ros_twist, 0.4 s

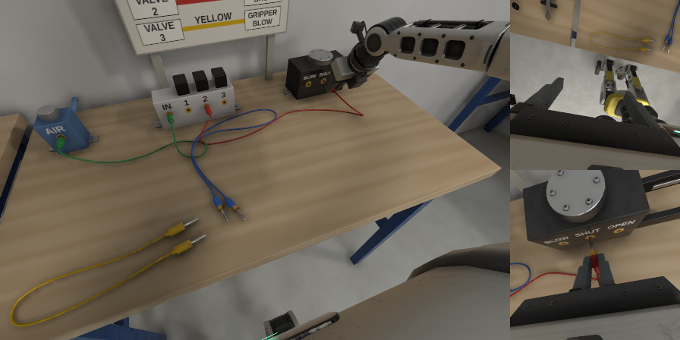R 605 -449 58, 54 0 -84, 0 -100 0, 14. L 199 277 351, 0 0 -100, 0 -100 0, 110. Base. Head -20 52. Camera 111 -26 434, 58 -21 -78, -34 -94 0

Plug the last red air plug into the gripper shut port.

right_twist: {linear: {x: 0.003, y: 0.001, z: 0.000}, angular: {x: 0.00, y: -0.01, z: -0.02}}
right_gripper: {position: 0.000}
left_twist: {linear: {x: 0.000, y: 0.000, z: 0.000}, angular: {x: 0.00, y: 0.00, z: 0.00}}
left_gripper: {position: 0.110}
cmd_vel: {linear: {x: 0.000, y: 0.000}, angular: {z: 0.000}}
head: {pan: 0.00, tilt: 0.00}
